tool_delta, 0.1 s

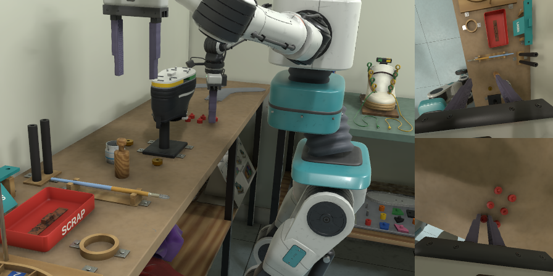R 36 463 1575, 0 100 0, -4 0 100, 19. L -147 193 997, 0 100 0, -96 0 28, 70. Base. Camera 485, 1 32 95, 100 -4 0

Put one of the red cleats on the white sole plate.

R500499464500500482481 L500500500
